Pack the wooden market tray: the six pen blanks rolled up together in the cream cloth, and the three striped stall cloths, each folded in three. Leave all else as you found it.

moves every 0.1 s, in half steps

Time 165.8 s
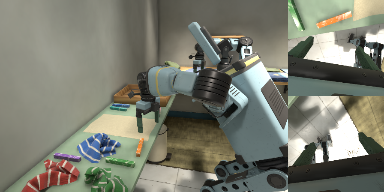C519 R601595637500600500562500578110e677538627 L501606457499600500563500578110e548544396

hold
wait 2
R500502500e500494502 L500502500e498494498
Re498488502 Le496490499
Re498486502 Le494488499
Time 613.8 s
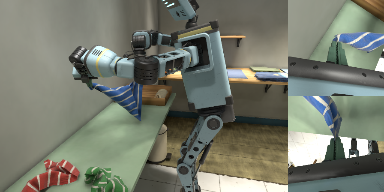C519 R491574536500598479503521598002e510519622 L426571509495576564600501507001e500540448

hold
hold
hold
hold
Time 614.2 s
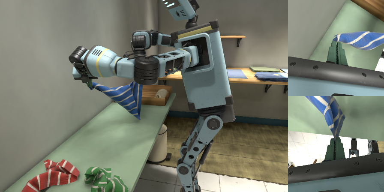C519 R491574536500598479503521598002e510519622 L426571509495576564600501507001e500540448

R501512504 L501512504
R504526507e498504509 L502526510
R504538511 L504538518
R505542515 L507544521
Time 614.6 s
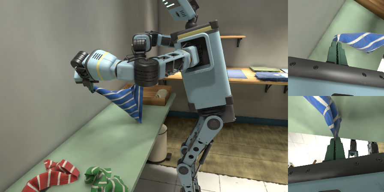C519 R491580538500598479503521598002e510521624 L426577512495576564600501507001e500542448

R508544519 L507544525e502506500
R511546522500502500500 L508544529
R512544526500504500500 L509538533
R512542528502504500500 L510538537
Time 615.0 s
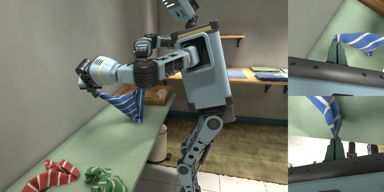C519 R494590543500598479505521598002e509525629 L428586519495577564600501507001e500544448

R510540529502504500500 L510538539
R510540529502504500500 L510538537
R511540530502504500500 L510536537
R513540530502504500500e501506522 L510536537
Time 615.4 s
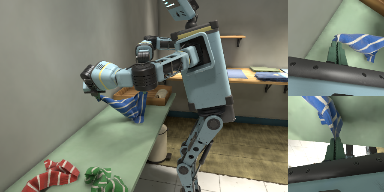C519 R496599550499598481507519598002e509529634 L430594527495576564600501507001e498547450

R513540530502504500500 L510538539
R513540530502504500500 L510536539
R510540529502506500500 L510536537
R512540528 L510538537
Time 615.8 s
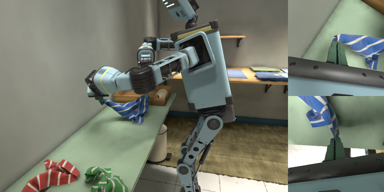C519 R499608556499598482511518598002e509532639 L432603535495577564600500507001e496551453

R513540530502504500500 L510536539
R513540530502504500500 L510536539e488510519
R513540530502504500500 L510536537
R511540530502506502500 L508536537
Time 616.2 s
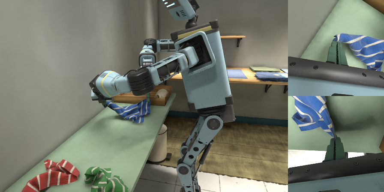C519 R502617563498599484514516598002e510535643 L435611544495577564600500507001e494554457

R512540528 L510538537
R510540529502504500500 L510536537
R511540530502504500500e504514518 L510536539
R513540530502504500500e504514518 L510536537
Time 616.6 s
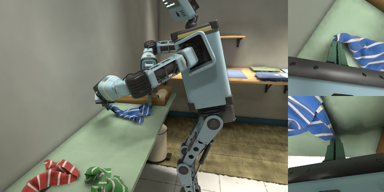C519 R504626570498599485517515597002e511540647 L437619553495577564600500507001e492559462

R511540530502504500500e506518517 L510536537
R512538526502504500500e506520517 L510536537
R509530523500504500500e505516513 L508528527
R505522515 L506520517
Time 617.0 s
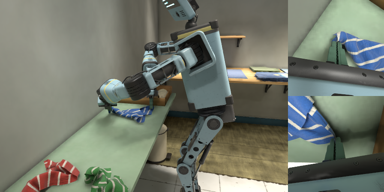C519 R506634575497599486519514597002e512544651 L439626559495577564600500507001e490563468

R504510507500502500500 L502508510
hold
hold
hold
hold
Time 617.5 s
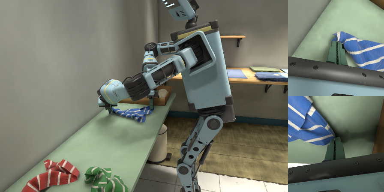C519 R507635576497599486520514597002e512544652 L439627560495577564600501507001e489563468

hold
hold
R500500500500500500524 L500500500500500500524
hold
hold
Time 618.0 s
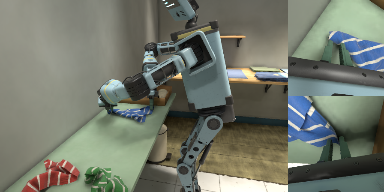C519 R507635576497599486520514597025e512544652 L439627560495577564600501507024e489563468

hold
hold
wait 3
R500498500 L500484490
R500496500502500500500 L502466479
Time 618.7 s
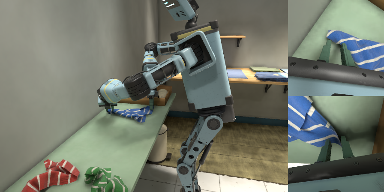C519 R507634576497599486520514597026e512544652 L439624559495577564600501507025e490563468

R500492500 L506458470498496498500
R500490498502502500500 L513462465493488497500
R500488500504502499500 L524476466489480494500
R500488500504502499500 L530490469486474493500e512468469
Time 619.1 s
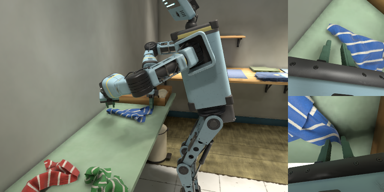C519 R507632576498599489521512597026e512543651 L443618551490581558598498519025e493557460

R500488500502502500500 L535498470484472493500e513470473
R500490500502502500500 L535496470484472493500
R500490500502502500500 L535496470486472493500
R500492500502502500500 L534498468484470493500
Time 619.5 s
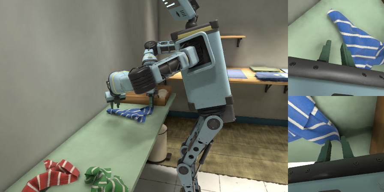C519 R507630576498599490523510597026e512541650 L450617545483587546592497540025e496552454

R500490500502502500500 L534496468484470493500
R500488500502502500500 L534496468484470493500
R500490500504502499500 L536496468484472493500
R500490500 L537496470486472493500
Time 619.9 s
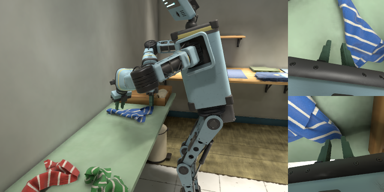C519 R507627576498600492524508597026e511539649 L458616538479593531580499559025e498550451

R500492498502502500500 L537500472486470493500
R498492498502502500500 L542504475486470491500
R498494498504502499500 L547510482487472488500
R500496498504502499500 L551516489489472486500
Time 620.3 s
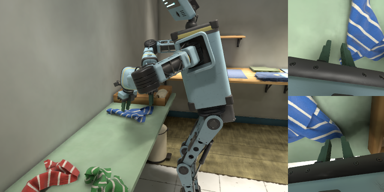C519 R507626575499600494526506596026e511538648 L468617533480597517565500576025e499550450

R499496496504502499500 L552520493490472484500e490506510
R497496497504502499500 L552520493490472484500
R497498497504502499500 L554518495490472484500
R497498497504502499500 L556518494491472486500
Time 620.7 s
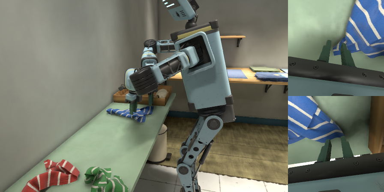C519 R506625575499600497527503596026e510538646 L480622531490599507547499588025e497552453

R499498494504502499500 L554518493491472486500
R499498494504502499500 L552518493493474485500
R497498497 L542514495493480487500
R498498498502500500500 L528508498494486491500
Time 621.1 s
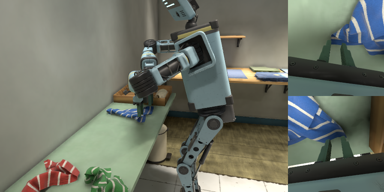C519 R506625574500600499529501596026e510538644 L490625530499600500530500595025e497556454

L514504499497492497500
L504502499
hold
hold
R500522508 L508518507
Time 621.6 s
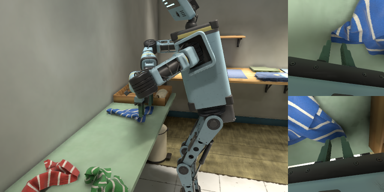C519 R506625574500600500528500596026e510537643 L491626530500600499528501596025e497556455

R501544514e503520503 L514538509
R501552512e502526500 L512546508
R499548506e501528496 L505542505
R502532502 L502528502
